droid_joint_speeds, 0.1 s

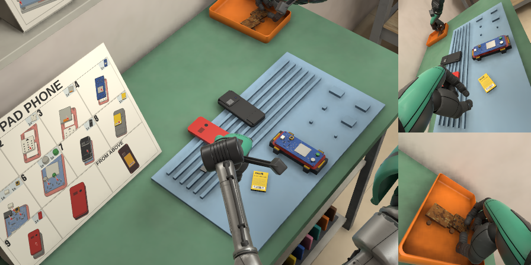R joints 90 35 -124 52 56 -18 67, 717 -340 13, 23 -3 -97, 96 -13 24, 6, tips 17 31 106, 18 62 108, 6 43 74, -10 40 66, -22 40 58. L joints 30 67 -33 120 86 -62 -29, 407 192 90, 0 0 -100, -42 91 0, 0, tips 15 -36 125, 16 -58 126, 6 -44 75, -10 -40 66, -22 -39 59. Torso joints 299. Base. Camera -29 835 1180, 41 -48 -78, -77 -64 -1

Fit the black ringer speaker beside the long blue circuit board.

[0.00, 0.00, 0.00, 0.00, 0.00, 0.00, 0.00, 0.94, 0.000, 0.000, 0.000, 0.000, 0.000, 0.000, 0.000, 0.000, 0.000, 0.000, 0.000, 0.000, 0.000, 0.000, 0.000, 0.00, 0.00, 0.00, 0.00, 0.00, 0.00, 0.00, 0.72, -0.010, 0.150, 0.010, -0.012, -0.185, 0.013, 0.000, 0.000, 0.000, 0.000, 0.000, 0.000, 0.000, 0.000, 0.000, 0.000, 0.000, 0.000, 0.00]
